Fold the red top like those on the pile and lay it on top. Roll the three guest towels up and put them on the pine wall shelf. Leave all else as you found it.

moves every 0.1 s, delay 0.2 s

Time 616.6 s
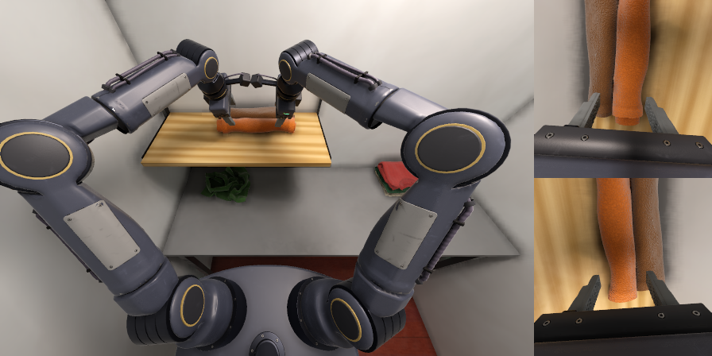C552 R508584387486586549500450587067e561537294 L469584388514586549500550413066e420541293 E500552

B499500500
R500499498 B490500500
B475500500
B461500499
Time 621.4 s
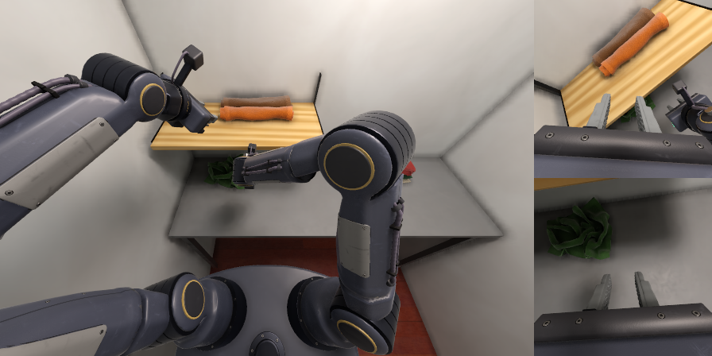C552 R483640359501584555600503494034e526538291 L460561354514562577573546449036e424530235 E500552

R497504499500502501500 L501498499501499499500
hold
hold
hold
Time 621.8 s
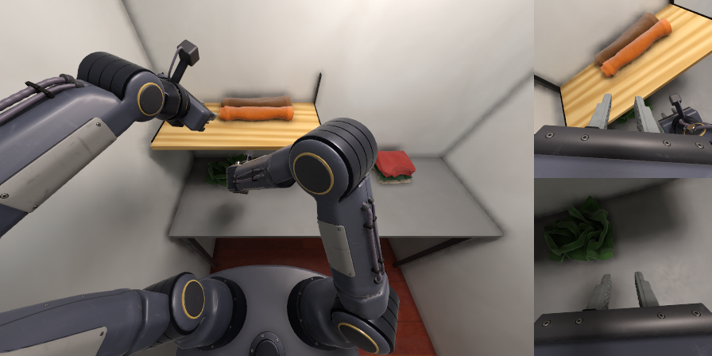C552 R480645359502583555599506487034e522540292 L460560354514561578576544452033e425530235 E500552

hold
hold
L502499498
hold
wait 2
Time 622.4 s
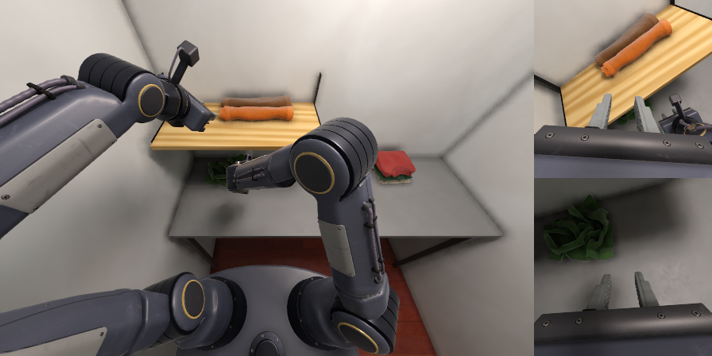C552 R480645359502583555599506487034e522540292 L460560354513561578576544452033e425530235 E500552

R501501499 L501500499
R501506499e502507502 L501505499e502506500
R501513499e502515502 L501513499e502514500
R501520499e501521501 L501520498e501521500
R501525499e497524500 L502525498e500522499
R501527499e496524501 L501527498e501522499
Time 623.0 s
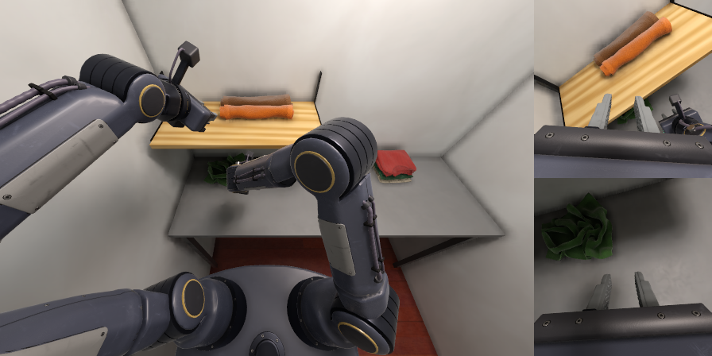C552 R480646359502583555599506487034e522541292 L460560354513561578576544452033e425530234 E500552

R501524499e498523501 L501524499e500522500
R501521499e500522500 L501520499e500522501
R501520499e501522500 L501520499e500522501
R501520499e501522500 L501521498e500522500
